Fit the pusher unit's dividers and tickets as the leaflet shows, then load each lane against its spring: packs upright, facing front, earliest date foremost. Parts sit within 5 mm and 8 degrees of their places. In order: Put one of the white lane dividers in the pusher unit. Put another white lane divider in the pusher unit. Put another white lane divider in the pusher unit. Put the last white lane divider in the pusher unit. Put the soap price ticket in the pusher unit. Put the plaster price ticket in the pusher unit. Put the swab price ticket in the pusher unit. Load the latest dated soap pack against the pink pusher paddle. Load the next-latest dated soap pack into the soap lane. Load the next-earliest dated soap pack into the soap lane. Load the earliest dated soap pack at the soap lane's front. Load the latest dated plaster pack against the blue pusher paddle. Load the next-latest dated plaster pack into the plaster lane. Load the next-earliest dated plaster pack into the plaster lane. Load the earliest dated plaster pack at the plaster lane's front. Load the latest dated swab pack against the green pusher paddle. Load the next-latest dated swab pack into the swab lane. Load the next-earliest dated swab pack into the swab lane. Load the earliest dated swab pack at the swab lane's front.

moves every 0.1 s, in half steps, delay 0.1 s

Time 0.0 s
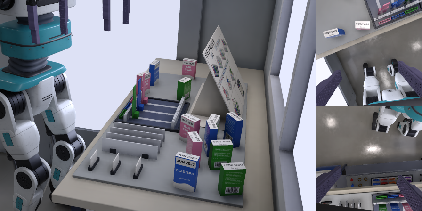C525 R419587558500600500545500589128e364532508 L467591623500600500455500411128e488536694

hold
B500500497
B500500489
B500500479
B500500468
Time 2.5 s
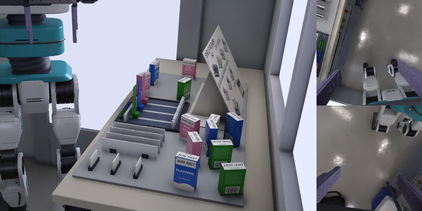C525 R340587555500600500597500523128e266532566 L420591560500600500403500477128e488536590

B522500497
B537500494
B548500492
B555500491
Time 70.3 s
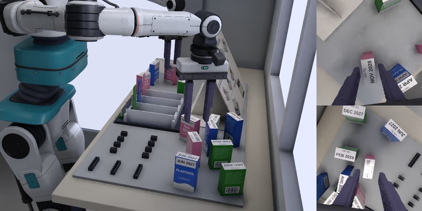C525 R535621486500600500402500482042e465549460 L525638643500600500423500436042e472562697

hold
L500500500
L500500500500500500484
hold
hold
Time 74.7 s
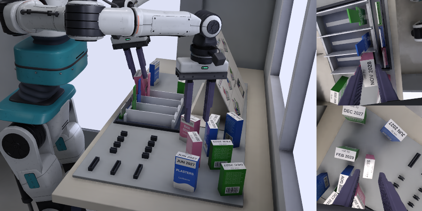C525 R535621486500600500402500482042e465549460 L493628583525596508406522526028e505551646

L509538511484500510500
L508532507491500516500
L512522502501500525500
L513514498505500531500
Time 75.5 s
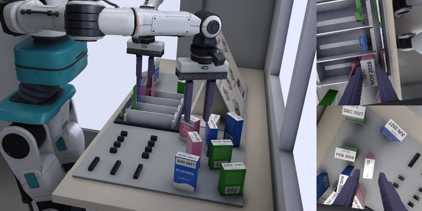C525 R535621486500600500402500482042e465549460 L497638585500600500403500524027e502559659

hold
L500504500502500501505
hold
hold
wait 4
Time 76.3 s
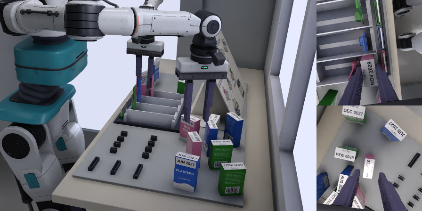C525 R535621486500600500402500482042e465549460 L497638585500600500403500524027e502559659

hold
hold
hold
L499476502500494500510
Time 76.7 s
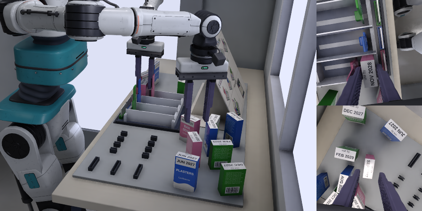C525 R535621486500600500402500482042e465549460 L497638585500600501403500524032e502559659

L499454504500486500500
L499456510500468500500
L499470516500448500500
L501482523500434500500e489486524
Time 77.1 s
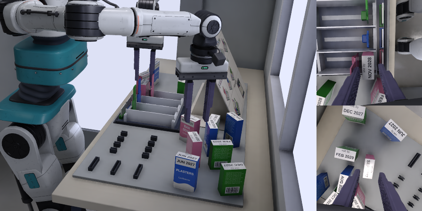C525 R535621486500600500402500482042e465549460 L496631587500600500400500506042e501556661

L501488525500426500500e487486521
L499490525500424500500e487490521
L496490526502424501500
L496490526500424500500
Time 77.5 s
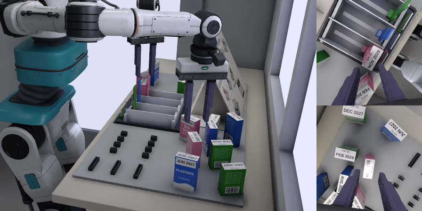C525 R535621486500600500402500482042e465549460 L496628592500600500412500452042e498554666

L497492524500424500500
L499490525499426502500
L499490525500426500500e484490524
L499492525500424500500e484492524
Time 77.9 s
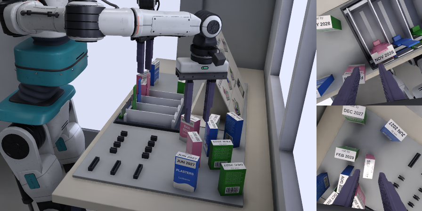C525 R535621486500600500402500482042e465549460 L496626598500600499453499411042e495553672

L497492524500424500500e483492522
L499492525500424500500
L499490525500424500500
R500498500 L499490525500426500500
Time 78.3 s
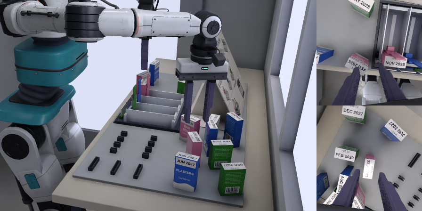C525 R535621486500600500402500482042e465549460 L496624604501600499518499402042e490552679

L499492525501426502500
L499492525499426502500
L499492523500428500500e482492519
L499494518500442500500
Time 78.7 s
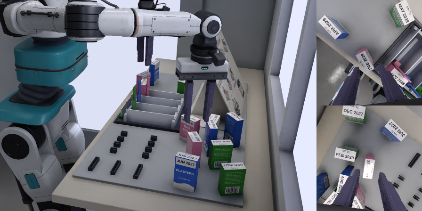C525 R535621486500600500402500482042e465549460 L496622609500600499563499422042e487552683

L498496512500460500500
L500498506502478501500
hold
hold
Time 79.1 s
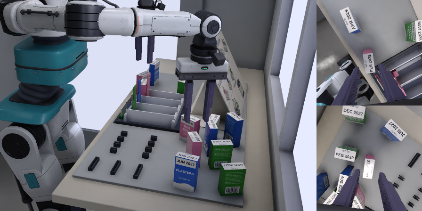C525 R535621486500600500402500482042e465549460 L496621611500600500581500442042e485551685

hold
L500522500
L498544499500502500500
L498552499
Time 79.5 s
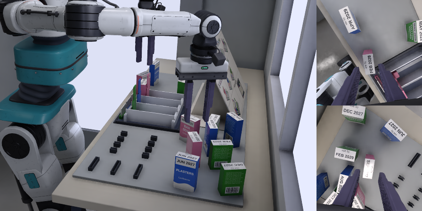C525 R535621486500600500402500482042e465549460 L495626611500600500581500441042e486553685

L500554500
L500548500
L500540500
L500522500
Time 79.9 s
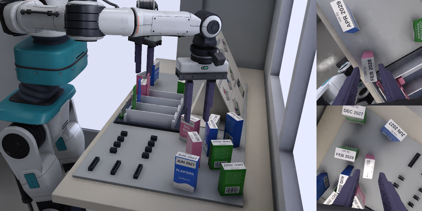C525 R535621486500600500402500482042e465549460 L495637611500600500581500441042e487558684

hold
hold
L500500500498500499484
hold
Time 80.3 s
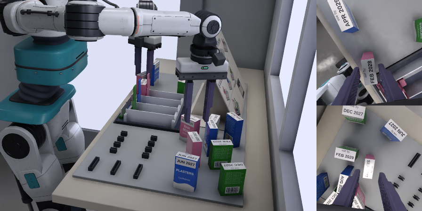C525 R535621486500600500402500482042e465549460 L495637611500600500581500441042e486558684

hold
hold
hold
L500500500500500500497
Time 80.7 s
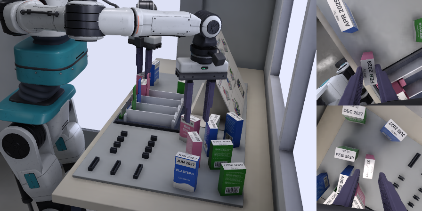C525 R535621486500600500402500482042e465549460 L495637611500600500581500441027e486558685

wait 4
L500466500500502500500e498478499
L496434499500508500500
L489420497500524500500
L483424495499542502500
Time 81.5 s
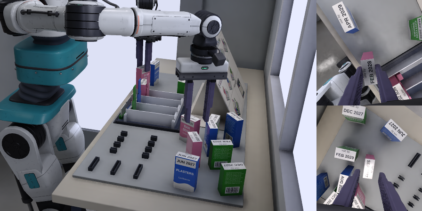C525 R535621486500600500402500482042e465549460 L495628611500600499577500437027e485554685

L477450493499560502500
L474480490497574503500
L478496483499580504500
L482500478499582504500e520492475
